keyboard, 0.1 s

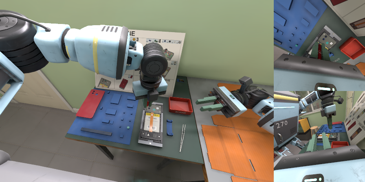R 239 328 221, -98 0 -18, -18 0 98, 20. L 43 370 254, 0 100 0, 97 0 25, 10. Base. Head 9 49. Camera 440, 0 75 66, 100 0 0

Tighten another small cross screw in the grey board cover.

L> e12 x10
